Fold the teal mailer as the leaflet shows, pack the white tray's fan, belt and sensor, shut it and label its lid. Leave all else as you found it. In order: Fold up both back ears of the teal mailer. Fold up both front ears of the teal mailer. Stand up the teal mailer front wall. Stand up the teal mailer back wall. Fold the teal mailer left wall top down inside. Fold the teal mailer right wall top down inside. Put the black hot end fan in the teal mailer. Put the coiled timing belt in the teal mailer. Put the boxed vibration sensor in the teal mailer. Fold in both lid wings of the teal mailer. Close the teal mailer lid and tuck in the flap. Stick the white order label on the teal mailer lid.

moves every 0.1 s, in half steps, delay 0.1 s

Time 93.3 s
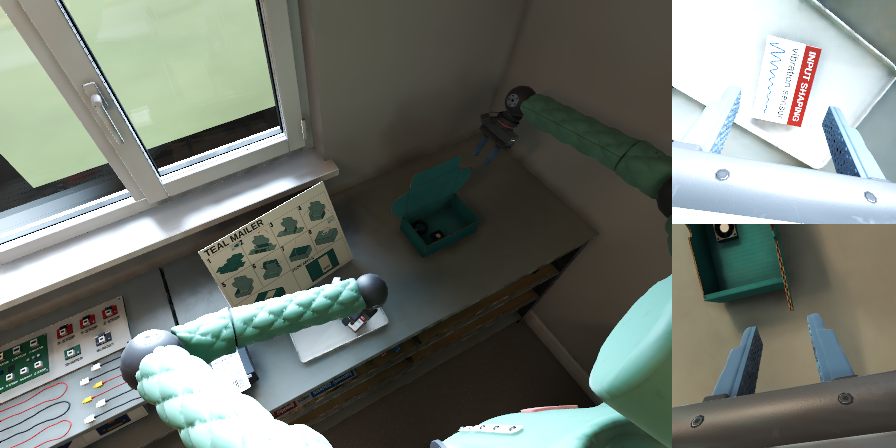C553 R609744489464591482454500589041e685675386 L501782370482597517569501572071e401697307

hold
hold
hold
L514496482
L528496469502498499500
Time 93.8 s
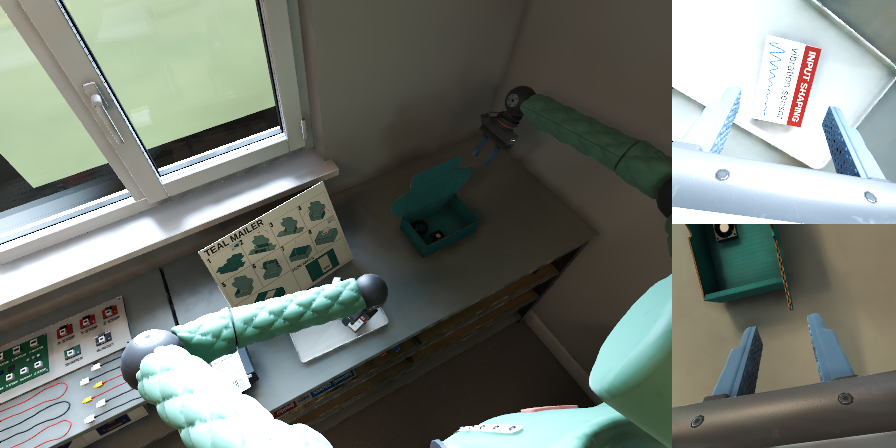C553 R609745489464591482454500589041e685675386 L501782370482597517569501572071e401697307

L537498461
L534502464500498500500e518516514
L521518479499498498500e516514510
L503536496e511516504
L489544505e508516498
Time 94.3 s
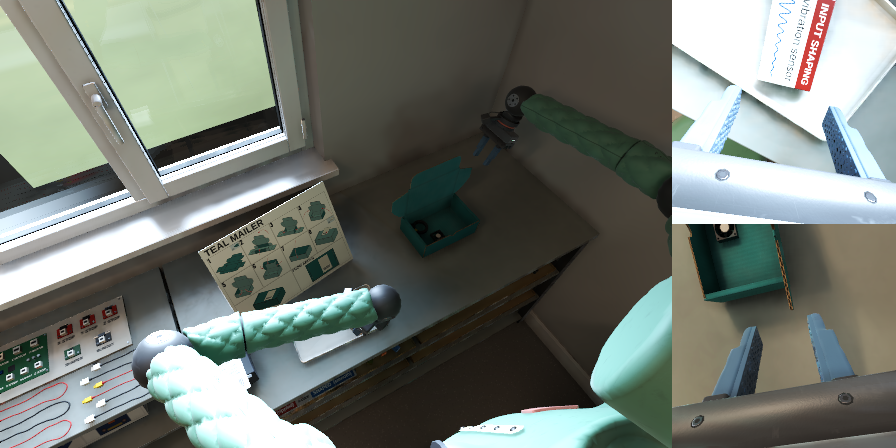C553 R609744489464591482454500589041e685675386 L509784364482597517568500573071e404701309

L489542505
L491534504
L494528501
L496514500
L496508500500500500480
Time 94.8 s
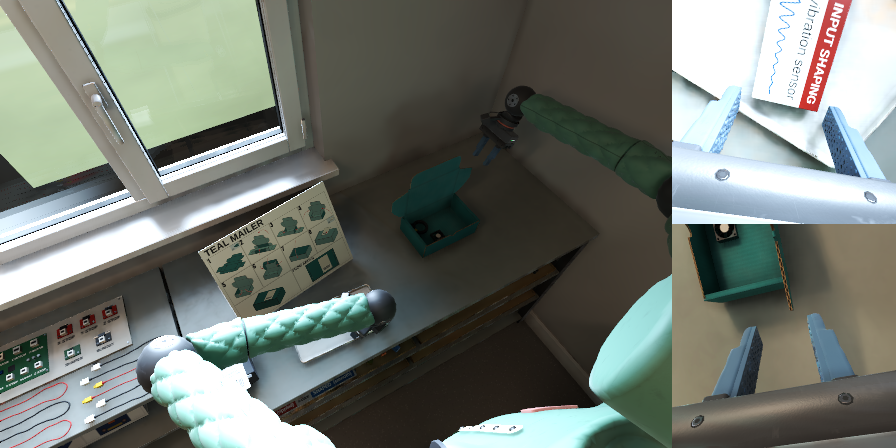C553 R609744489464591482454500589041e685675386 L507793365482597516568500573071e406704307

L497508499502500499500
hold
hold
hold
hold
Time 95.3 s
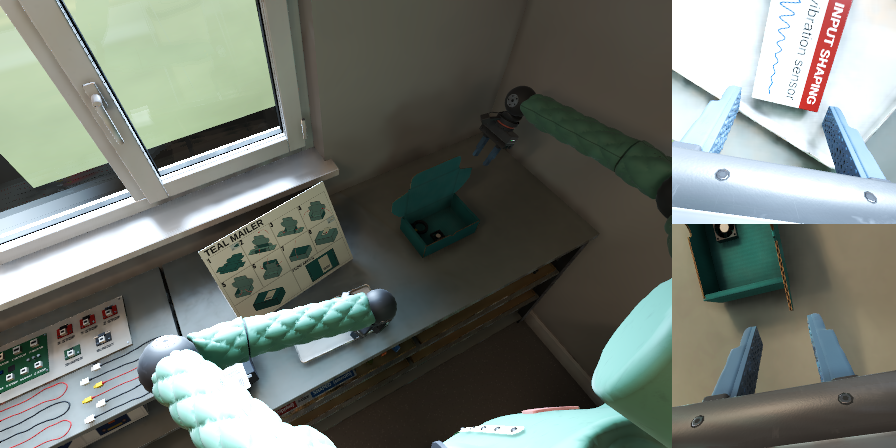C553 R609745489464591482454500589041e685675386 L507793365482597515568501573071e406705308

hold
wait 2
L500508500504500498496
hold
hold
L499498498500500500500
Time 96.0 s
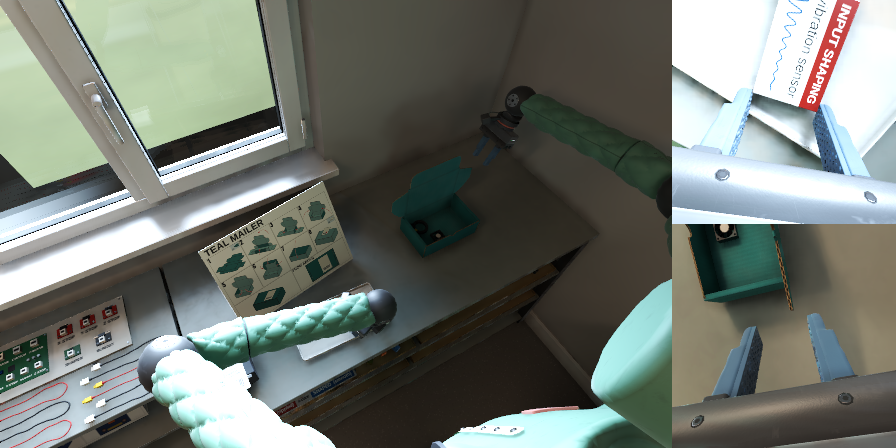C553 R609745489464591482454500589041e685675386 L507793365481597516568502573054e406705308

hold
hold
hold
L498496496
L498496496500500500500
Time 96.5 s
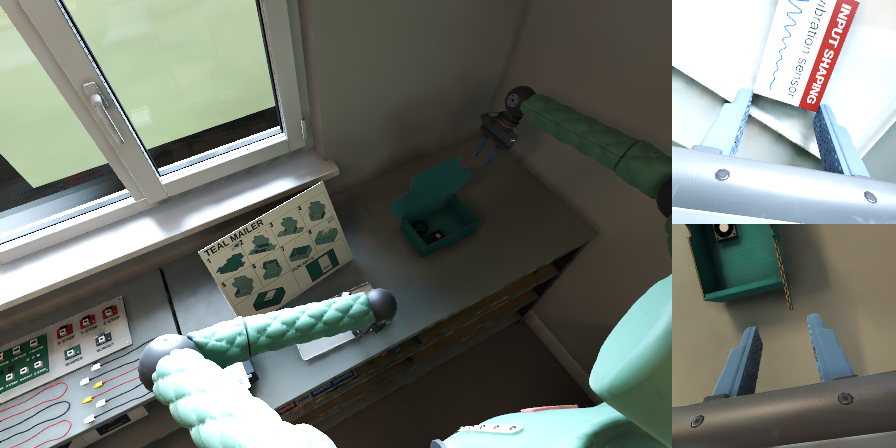C553 R609745489464591482454500589041e685675386 L507793365481597515568502573054e406705308

hold
hold
hold
L499498498500500500517
hold
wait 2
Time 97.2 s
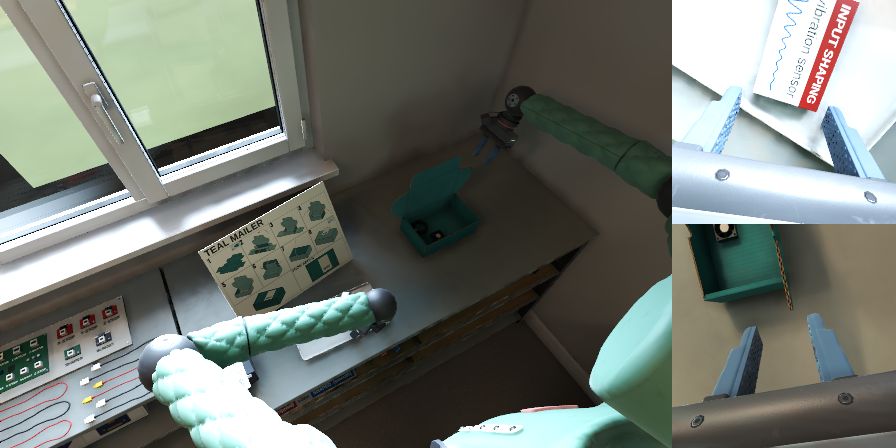C553 R609745489464591482454500589041e685675386 L506793365481597515568502573071e406705308

L503486496504500498500
L507466492505500496500
L510450489
L509444487e497480512
L506456490
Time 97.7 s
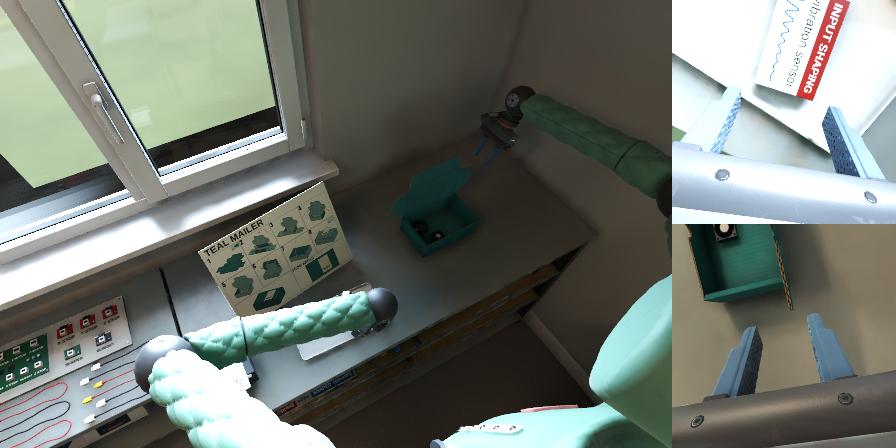C553 R609745489464591482454500589041e685675386 L508787364483597517568499573071e405703307

L502476495
hold
hold
hold
L485498511500506500500
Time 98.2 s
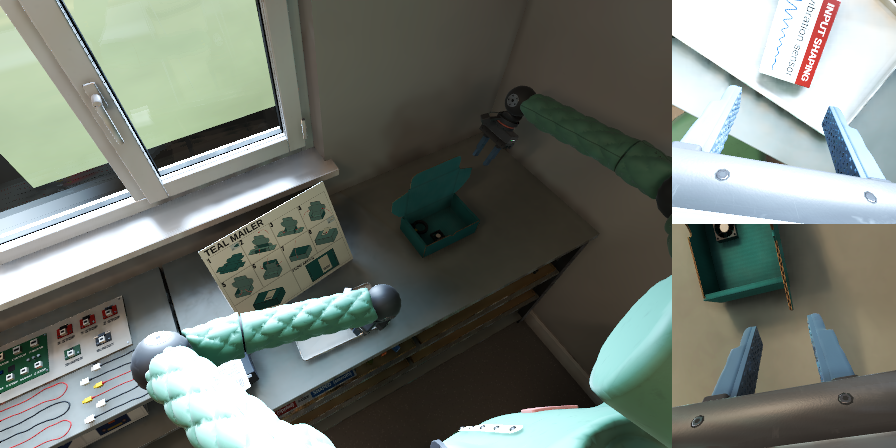C553 R609745489464591482454500589041e685675386 L509782363483597517568500573071e404701308

L471498527500510500500
L461498538500512500500
L462502538500512500500
L471516527500508500500e497490504
L483534515e507504506
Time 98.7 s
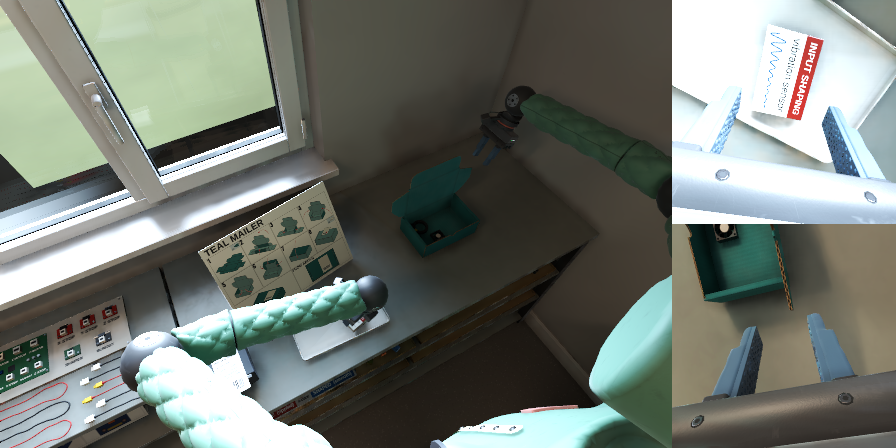C553 R609745489464591482454500589041e685675386 L501783371484597518574500567071e401697307

L492544506e511516506
L494542505
L494534505
L493526503
L496516500
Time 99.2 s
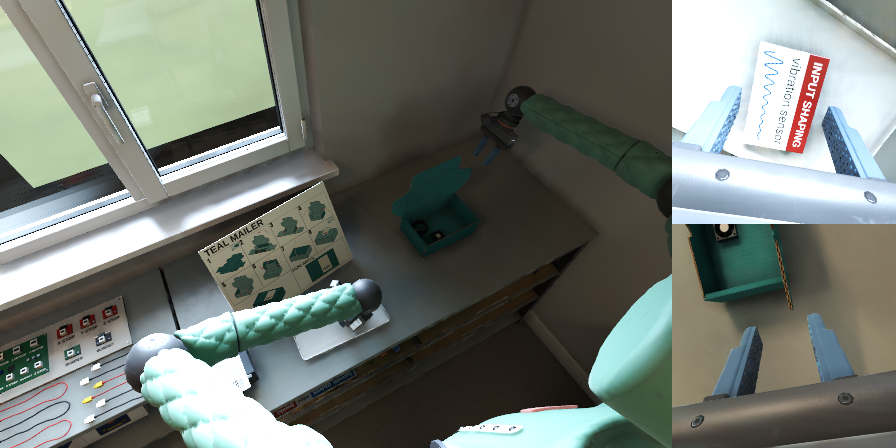C553 R609745489464591482454500589041e685676386 L499793373484597518574500567071e402700306

hold
hold
L499496498500500500480
hold
hold
hold
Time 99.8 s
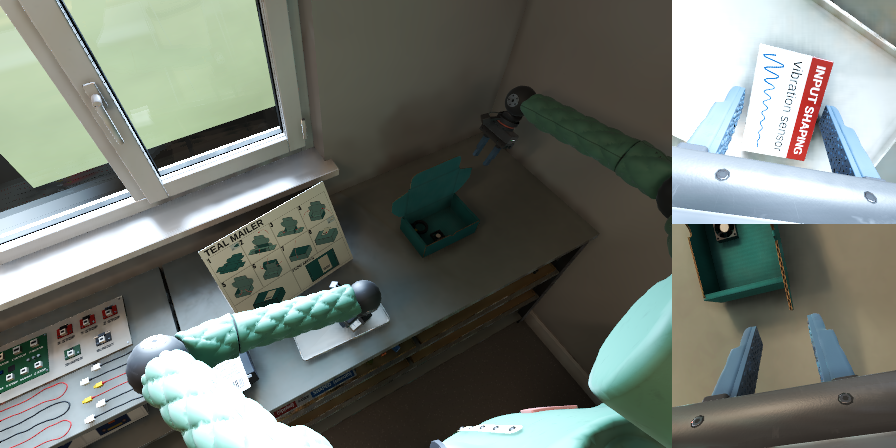C553 R609745489464591482454500589041e685676386 L499794373484597518574500567055e402701306

L498498496
L498498496500500500496
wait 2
L499472498
L503444501e497476512
L519424517502502499500e506470531
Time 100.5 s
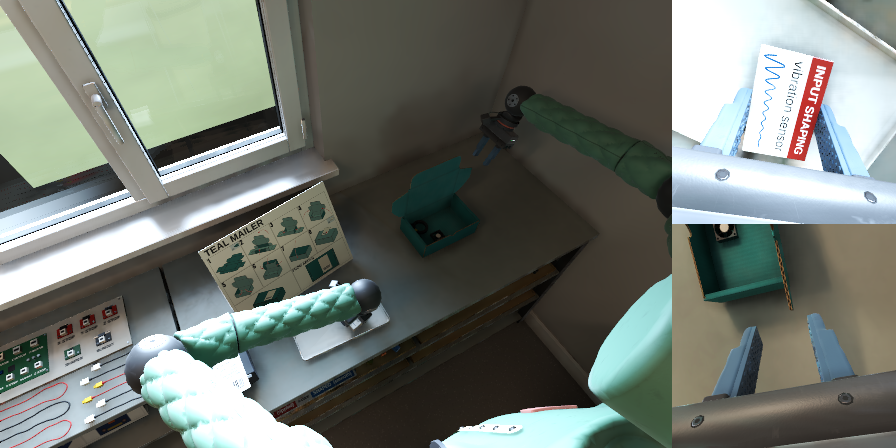C553 R609745489464591482454500589041e685676386 L499791374484597518574500567054e402700306

L541422536501504502500e525476552
L567444559500506500500e555494576
L589466582500508500500e579502593
L599482593500508500500e594510597
L598484591500508500500e598508591
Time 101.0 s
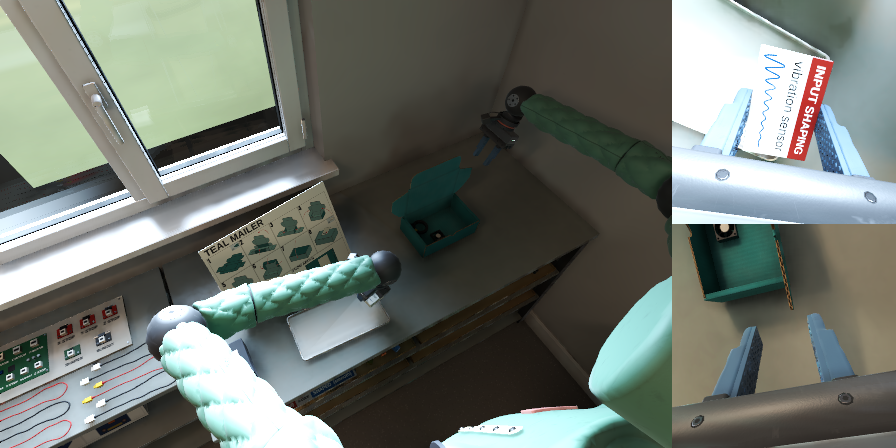C553 R609745489464591482454500589041e685675386 L514778388485597518578500563054e411696320

L597484589502508499500e600504586
L597484589502508499500e604504579
L596484587502508499500e607504573
L598484591502508499500e613502571
L598488591502508499500e617502566
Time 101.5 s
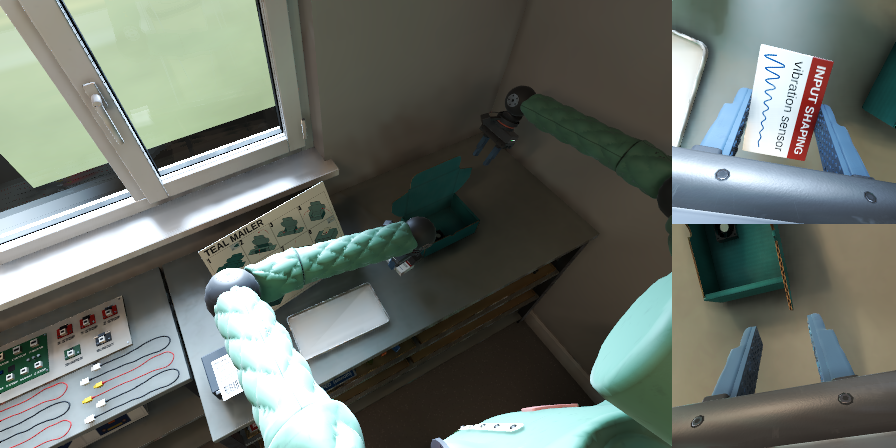C553 R609744489464591482454500589041e685675385 L540775413486597519582501558054e435696341

L599490593502508499500e624500561
L601492592502508499500e630500556
L598492591502508499500e634498550
L598494591502510499500e640498545
L595494590502510499500e646496538
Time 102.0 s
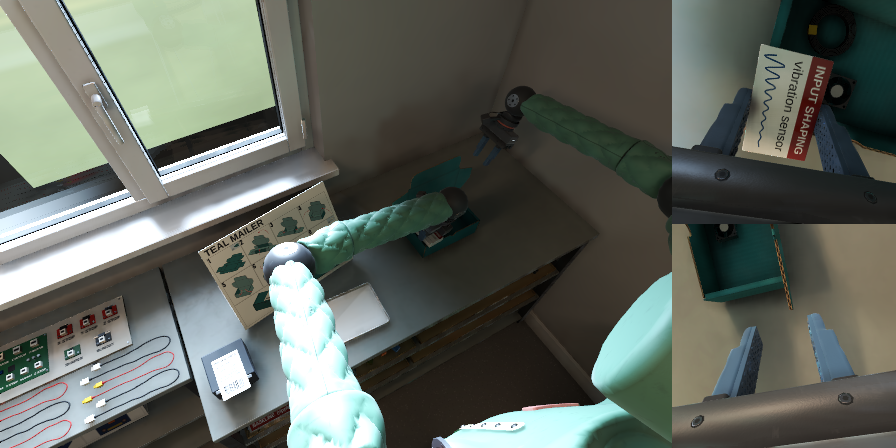C553 R609745489464591481454500589041e685675385 L566773438487597520586501552054e465695357

L591496585502508499500e649496530
L586496579502506499500e650494522
L569496563503506501500
L546496542
L518498520
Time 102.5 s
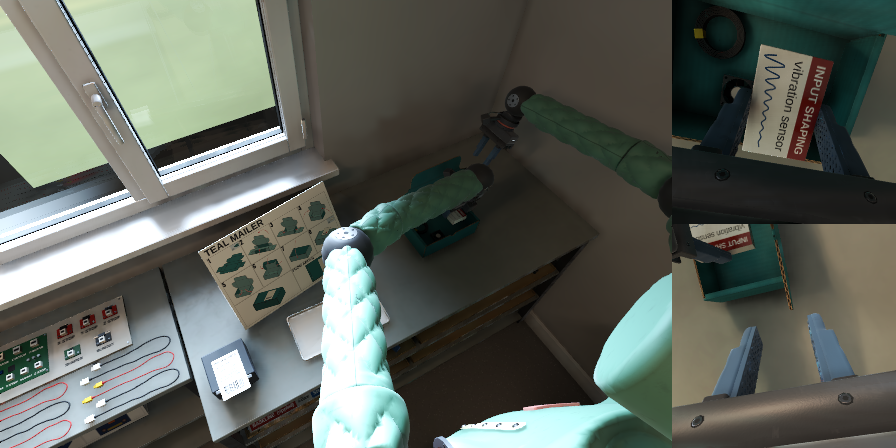C553 R609745489464591482454500589041e686675385 L587773458488597521589501546054e497692364

L502498504
hold
hold
L494530507
L492564515
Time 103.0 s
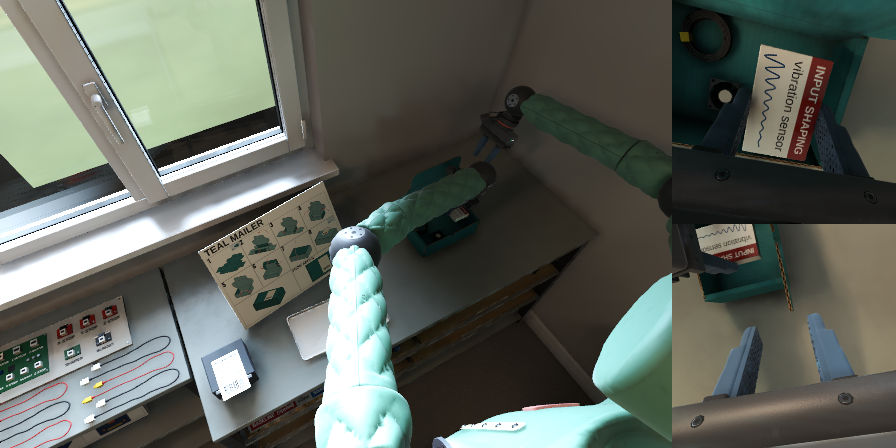C553 R609744489464591482454500589041e686675385 L588774460488597522589500546054e501692365

L489586519
L489578519502500499500e576532482
L490564511
L490538507502500499510
L495518498
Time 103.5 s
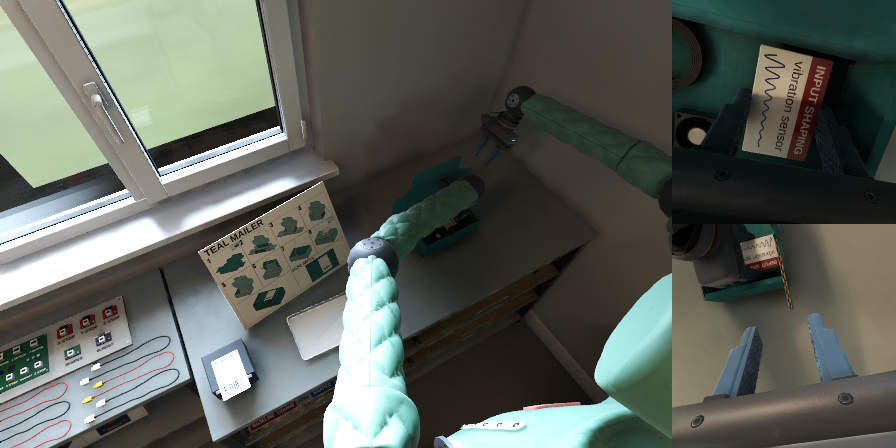C553 R609745489464591482454500589041e686675385 L586793465489597521589500546054e511699361

L496502497
hold
hold
hold
L502470490
L504440485
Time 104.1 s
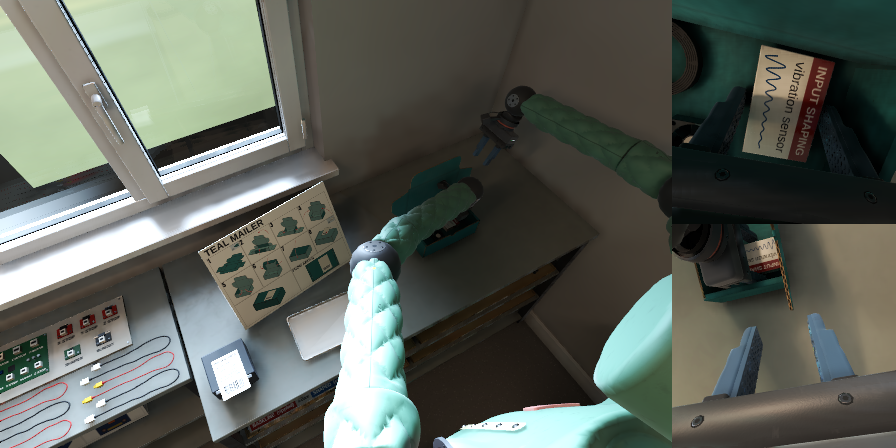C553 R609745489464591482454500589041e685675385 L586795465489597522589500546064e513701361

L508406479e485466516
L504394471500502500476e472460515
L473398462502510499500e431464513
L436418453505520497500e386476503
L401440449507528497500e357484488
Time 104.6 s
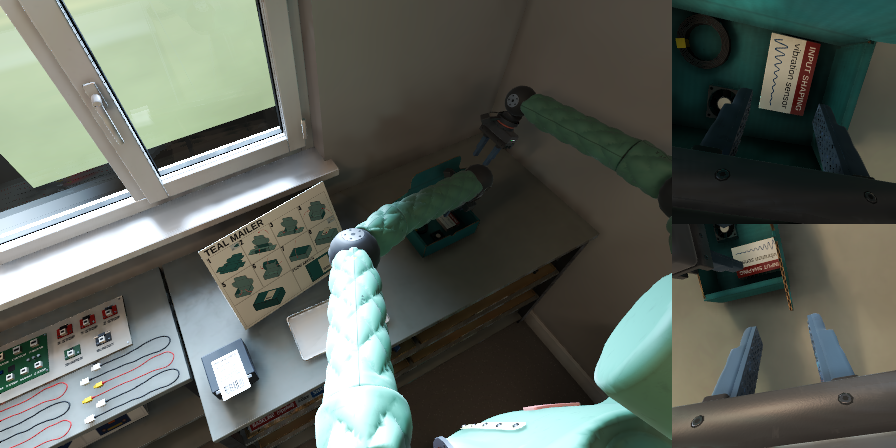C553 R609745489464591482454500589041e685675386 L586774459490597523590499543043e497692364

L389456448509534496500e354488476
L380460448511540495500e350484467
L381462450514544496500e352482457
L385460461515554495500e354476447
L392462471519566493500e364476440
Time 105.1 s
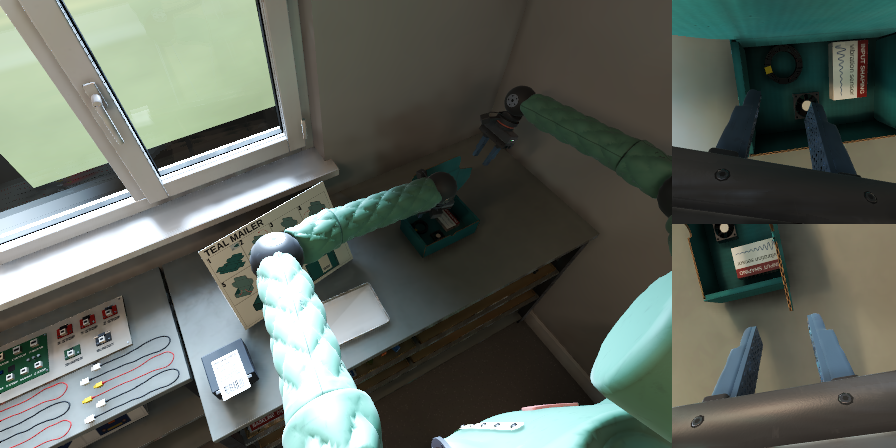C553 R609745489464591482454500589041e686675385 L559762447502594534599493513040e455686357

L410466487521572492500e387478443
L424470498521572492500e413482450
L440472508521570492500e435484460
L450476512521568492500e455474475
L460480514521564492500e471476485
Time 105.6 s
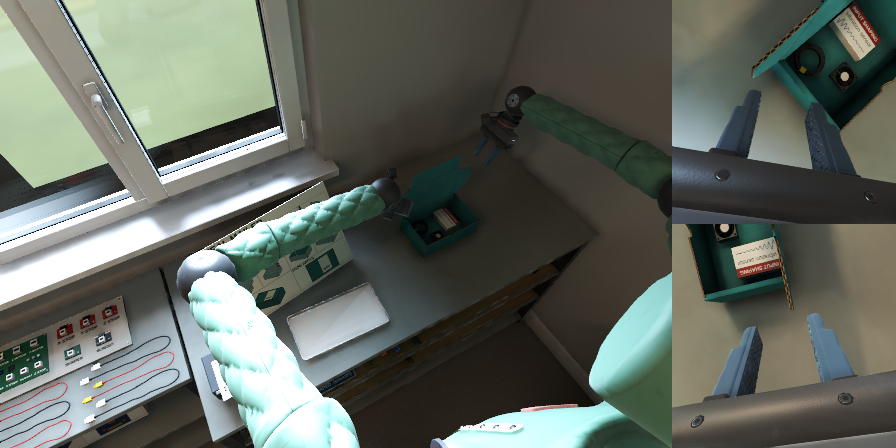C553 R609744489464591482454500589041e686675385 L537754444531586541587491452040e425679341

L463480515521560492500e481492487
L470482512517554494500
L474486510514546496500
L483488506512534497500
L489492501
